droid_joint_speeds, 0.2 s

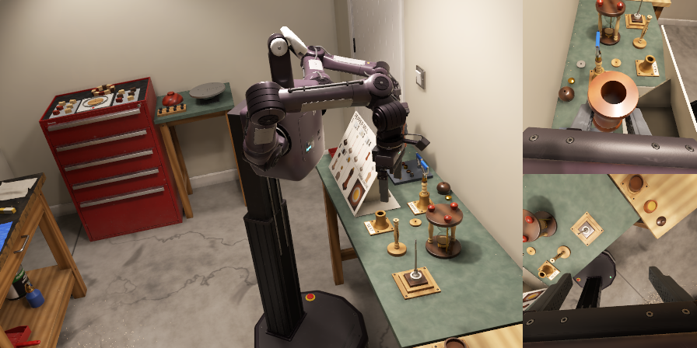R joints 153 30 -139 98 -76 49 140, 475 -226 453, 0 0 -100, 0 -100 0, 110. L joints 76 123 -93 111 -52 45 -149, 301 447 252, 40 -62 -68, -84 -54 0, 39. Torso joints 828. Base. Camera 831 -1342 1222, -49 71 -51, 86 48 -16

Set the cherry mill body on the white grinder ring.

[0.01, -0.01, 0.00, -0.01, -0.01, 0.02, -0.01, 0.00, 0.21, -0.16, 0.25, 0.52, -0.02, -0.26, 0.59, 0.73, -0.006, 0.000, 0.000, 0.00]
